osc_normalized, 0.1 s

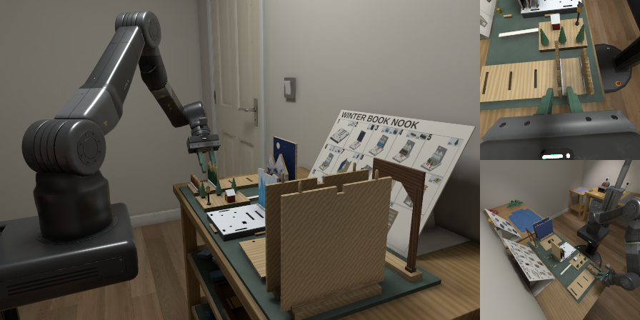R 459 310 67, 0 -58 -82, -100 1 0, 26. Base. Camera 143 -770 377, 36 90 -24, 92 -38 -3

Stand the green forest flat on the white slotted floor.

[0.000, 0.000, 0.000, 0.000, 0.000, 0.000, 0.52, 0.000, 0.000, 0.000]
